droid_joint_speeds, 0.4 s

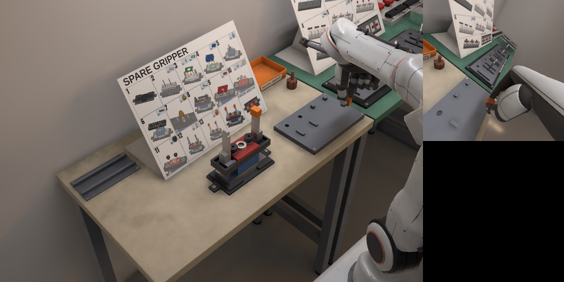R joints 27 -10 115 -55 68 53, 441 -302 100, 1 0 -100, 12 -99 0, 3, tips 21 49 176, 23 83 178, 9 64 89, -15 61 80, -31 60 72. Torso joints 345. Base. Camera -168 690 942, 58 -46 -67, -65 -76 -4

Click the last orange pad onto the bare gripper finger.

[-0.41, -0.24, 0.05, -0.20, 0.49, 0.09, 1.00, 0.000, 0.000, 0.000, 0.000, 0.000, 0.000, 0.000, 0.000, 0.000, 0.000, 0.000, 0.000, 0.000, 0.000, 0.000, 0.000, 0.000, 0.000, 0.000]
